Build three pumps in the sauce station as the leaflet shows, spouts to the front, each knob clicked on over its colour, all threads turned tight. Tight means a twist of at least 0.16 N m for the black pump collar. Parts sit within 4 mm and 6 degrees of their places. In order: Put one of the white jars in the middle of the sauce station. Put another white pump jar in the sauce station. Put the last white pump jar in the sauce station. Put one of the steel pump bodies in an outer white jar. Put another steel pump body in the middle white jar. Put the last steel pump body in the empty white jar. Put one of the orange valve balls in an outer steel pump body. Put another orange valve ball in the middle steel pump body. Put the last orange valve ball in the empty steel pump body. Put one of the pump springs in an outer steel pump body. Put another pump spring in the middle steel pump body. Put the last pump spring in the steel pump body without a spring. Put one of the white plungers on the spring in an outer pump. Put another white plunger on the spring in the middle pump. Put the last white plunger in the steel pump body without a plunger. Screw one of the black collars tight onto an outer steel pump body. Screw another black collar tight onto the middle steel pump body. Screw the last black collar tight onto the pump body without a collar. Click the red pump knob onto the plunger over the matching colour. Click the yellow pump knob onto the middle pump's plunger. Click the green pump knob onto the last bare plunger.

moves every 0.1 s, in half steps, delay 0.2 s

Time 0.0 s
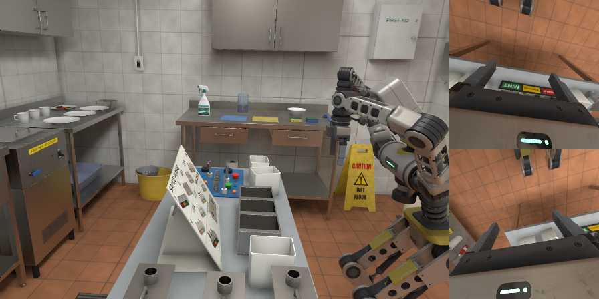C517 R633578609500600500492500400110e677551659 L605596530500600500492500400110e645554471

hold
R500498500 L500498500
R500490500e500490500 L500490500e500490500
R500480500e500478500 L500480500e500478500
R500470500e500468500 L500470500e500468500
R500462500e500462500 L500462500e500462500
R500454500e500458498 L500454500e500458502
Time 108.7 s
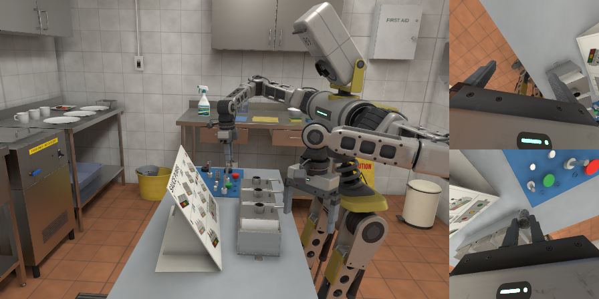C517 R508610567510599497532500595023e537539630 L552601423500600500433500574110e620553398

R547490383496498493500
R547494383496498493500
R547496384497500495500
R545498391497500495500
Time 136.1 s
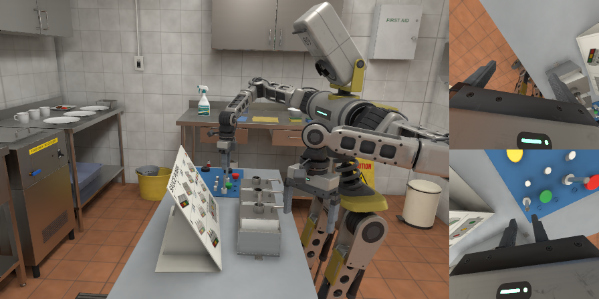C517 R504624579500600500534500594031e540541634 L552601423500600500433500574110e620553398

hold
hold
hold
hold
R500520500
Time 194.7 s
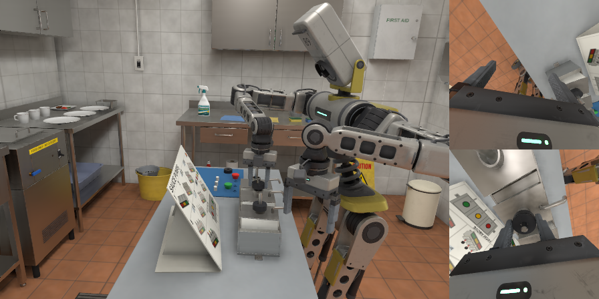C517 R532618513500600500596500473045e518546582 L552601423500600500433500574110e620554398

R500508500500618500500
R500504498500618500500
R500502498500618500500e500500498
R500500500498618500500
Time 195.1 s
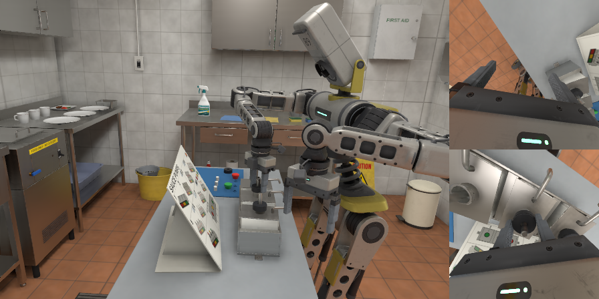C517 R532620513500600500549500413045e518548581 L552601423500600500433500574110e620554398

R500500500498618500500
R500500498498618500500e500500500
R500500498498618500500
R500500498498618500500
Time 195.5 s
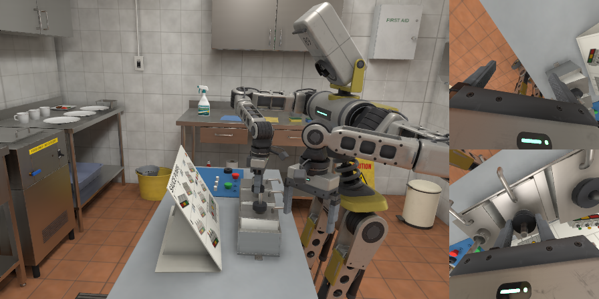C517 R532621512500600501464500407045e518548581 L552601423500600500433500574110e620553398

R500500500498618500500
R500500500498618500500e500498502
R498500500498618500500
R498500500498618500500
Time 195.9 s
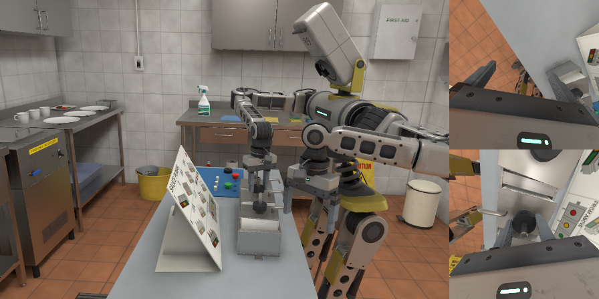C517 R532621512500600501405500469045e518549581 L552601423500600500433500574110e620553398

R500500500498618502500
R500500500500618500500
R500500500500618500500e500498500
R498500500500620500500
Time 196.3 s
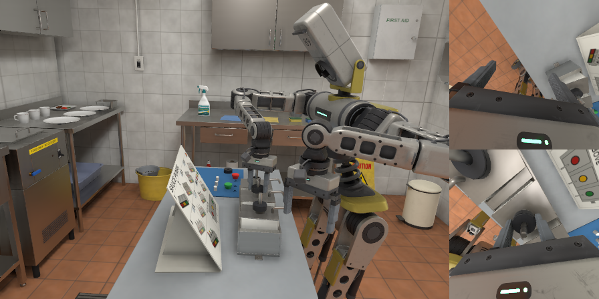C517 R532621512500600500416500555045e518549581 L552601423500600500433500574110e620554398

R500500500500620500500
R500500500500618500500
R500500502500618498500
R500500502500618498500e500500500
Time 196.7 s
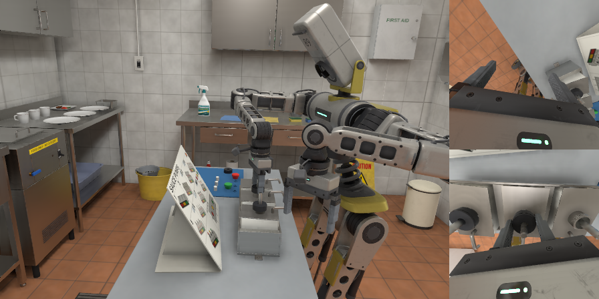C517 R532621512500600500490500600045e518550581 L552601423500600500433500574110e620554398

R500500500500610498500
R500500500500568500500
R500500500500524500500
hold
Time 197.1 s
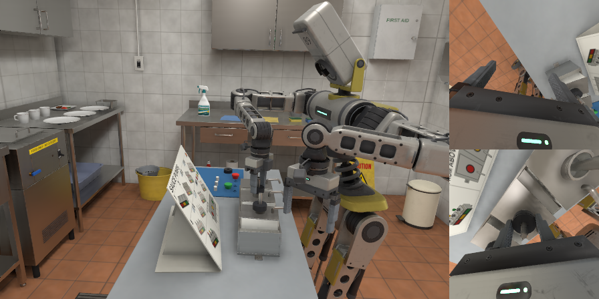C517 R532621513500600500569500572045e518550582 L552601423500600500433500574110e620553398

R500500500500502500500
hold
hold
R500500500500500500510
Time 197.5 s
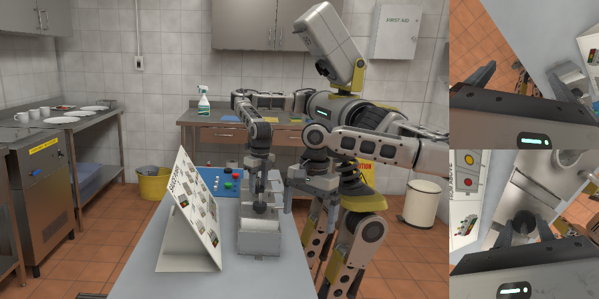C517 R532621513500600500577500564045e518550582 L552601423500600500433500574110e620553398

R500500500500500500508
hold
hold
R502500500500492500500
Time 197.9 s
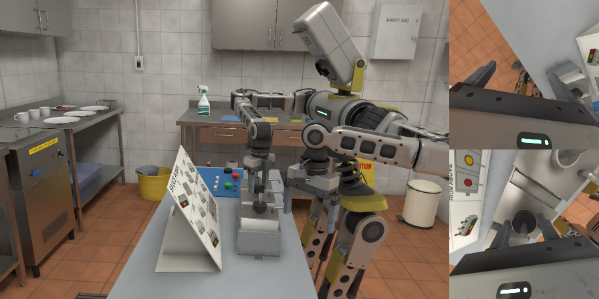C517 R532621513500600500577500564055e518550582 L552601423500600500433500574110e620553398

R502500500500450500500
R500500500500406500500
R500500500500386500500
R500500500500382500500
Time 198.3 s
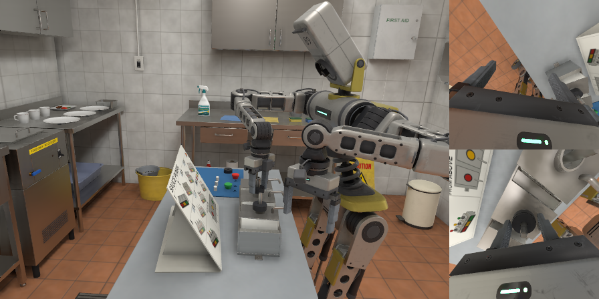C517 R532621512500600500566500575053e518550581 L552601423500600500433500574110e620553398

R500500500500382500500
R500500500500382500500
R500500500500382500500
R500500500500382500500e500490500
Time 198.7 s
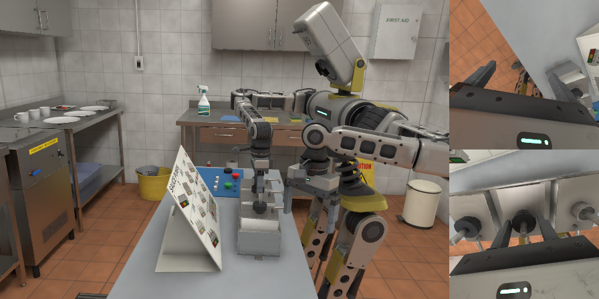C517 R532621512501600500485500599053e518550581 L552601423500600500433500574110e620553398

R498500500500382500500
R500498500500382500500
R500498498498382500500
R500500500498382500500
